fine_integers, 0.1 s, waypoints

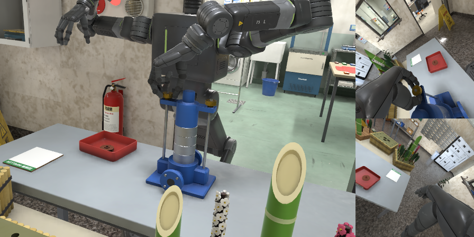R 291 -340 323, 0 0 -100, 100 0 0, 96, tips 15 -12 123, 21 106 124, 4 106 125, -13 107 122, -28 104 102. L 473 188 251, 0 0 -100, -33 95 0, 22, tips 15 -27 125, 24 -64 126, 6 -64 126, -10 -40 66, -22 -39 59. Base. Camera 1184 612 455, -83 -45 -31, -50 86 7
29130,-33975,32302,-22206,-22220,-10,9600,1497,-1205,12306,2111,10565,12424,396,10632,12532,-1253,10668,12163,-2814,10436,10223,47291,18760,25137,-5176,30978,7,2195,1537,-2714,12458,2391,-6449,12557,643,-6371,12556,-982,-4035,6606,-2152,-3893,5922,0,0,0

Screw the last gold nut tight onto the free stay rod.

29143,-33985,32297,-22220,-22202,28,9600,1492,-1200,12307,2112,10562,12425,393,10631,12533,-1256,10666,12164,-2816,10434,10224,47287,18842,25155,-3683,31191,14,377,1837,-5914,11158,2191,-5049,11958,543,-4971,11856,-982,-4036,6306,-2052,-3893,5622,4,6,4
